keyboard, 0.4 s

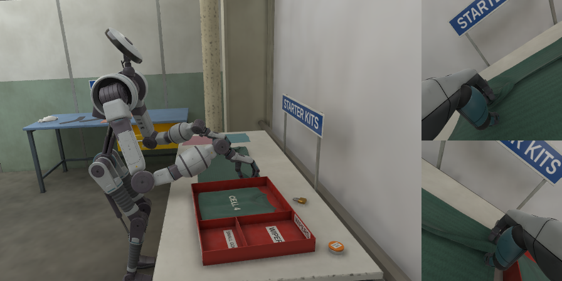R 180 701 1551, 17 99 1, 99 -17 3, 35, tips 21 30 153, 30 85 154, 6 85 154. L 61 699 2014, 25 97 2, -96 25 -10, 34, tips 22 -31 153, 30 -86 154, 6 -85 155. Base. Camera 1539, -1 29 96, 100 4 0

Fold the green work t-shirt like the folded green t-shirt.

R> a41 r11 w1 j3 L> a33 r11 w1 j4
